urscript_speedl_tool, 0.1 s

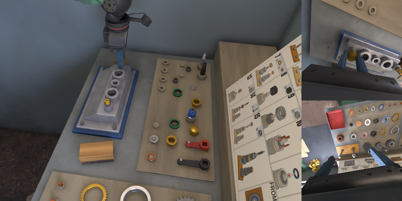R -90 201 -212, 0 100 0, 6 0 100, 110. L -86 503 611, 0 100 0, 0 0 -100, 25. Base. Camera 601, 2 76 65, 100 -2 0

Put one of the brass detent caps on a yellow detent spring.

speedl(in_tool([0.000, 0.000, 0.000, 0.00, 0.00, 0.00]), a=5) # right
rq_move(0) # right
speedl(in_tool([-0.002, -0.001, 0.003, 0.00, 0.00, 0.00]), a=5) # left
rq_move(161) # left
set_base([0.000, 0.000, 0.00])
